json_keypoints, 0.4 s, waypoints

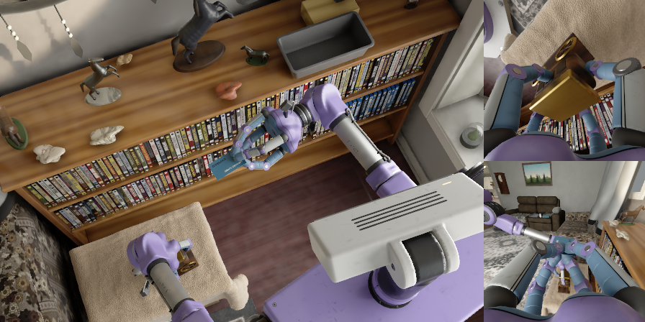R 507 -39 939, 0 100 0, 71 0 -71, 0, tips 0 -8 177, 8 3 178, -7 6 176, -16 -4 171. L 514 252 505, 11 -12 -99, 11 99 -11, 110, tips 0 64 179, 43 -1 175, 0 -66 179, -40 0 174. Camera -8 250 2257, 35 -20 -92, -57 -82 -4
{"right": {"points": [506.2, -158.9, 938.7, 499.6, -38.9, 946.2, 513.8, -38.9, 932.0], "thumb": [0.0, -8.0, 177.1], "index": [7.8, 2.8, 177.6], "middle": [-7.3, 6.0, 176.1], "ring": [-16.3, -4.0, 170.7]}, "left": {"points": [500.4, 266.8, 623.8, 521.1, 316.4, 498.2, 506.3, 187.6, 512.7], "thumb": [0.0, 64.5, 178.6], "index": [42.6, -0.7, 174.9], "middle": [0.2, -65.6, 178.9], "ring": [-40.2, -0.3, 174.5]}}

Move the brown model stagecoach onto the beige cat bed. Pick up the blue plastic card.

{"right": {"points": [506.0, -159.2, 938.6, 499.5, -39.1, 946.0, 513.6, -39.2, 931.9], "thumb": [0.0, 11.4, 163.8], "index": [-22.5, -0.1, 154.4], "middle": [2.7, -20.2, 155.9], "ring": [-4.9, 0.0, 163.5]}, "left": {"points": [500.7, 267.0, 604.0, 520.5, 309.1, 479.3, 507.4, 195.2, 492.1], "thumb": [0.0, 30.5, 169.6], "index": [17.8, -2.4, 164.0], "middle": [2.1, -17.6, 162.9], "ring": [-24.2, -0.3, 168.5]}}
